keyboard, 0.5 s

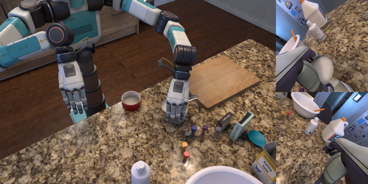R -205 573 534, 0 100 1, 31 1 -95, 93, tips 15 -10 122, 21 103 119, 4 105 123, -13 106 120, -28 101 98. L 129 675 560, 3 100 1, 27 -1 96, 72, tips 15 -5 123, 21 -97 121, 4 -86 123, -12 -88 120, -28 -89 104. Camera 774, 0 71 70, 100 1 0

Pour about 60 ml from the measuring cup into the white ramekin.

L> d61 f2 w33 k1 l3 x15
